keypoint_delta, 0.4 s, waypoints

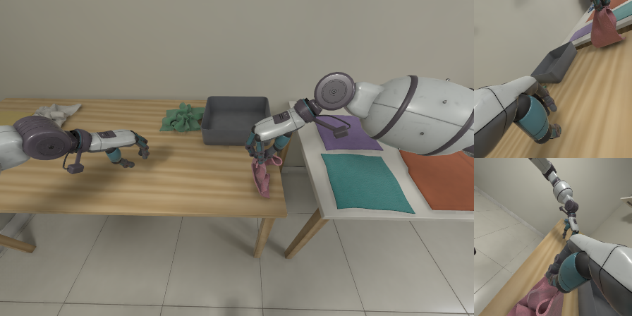R 74 412 364, -18 98 -1, -98 -18 -6, 0, tips 19 50 152, 31 58 153, 6 67 154. L -364 489 424, 0 98 17, -64 13 -76, 31, tips 22 -33 153, 30 -84 154, 6 -84 154. Base. Head 0 49. Camera 1394, 0 75 66, 100 0 0

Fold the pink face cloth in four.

R500493503500500500500500501t506526489i497483492m501490495 L501499502497500496503499503t500501500i500499500m500500500 B500500500
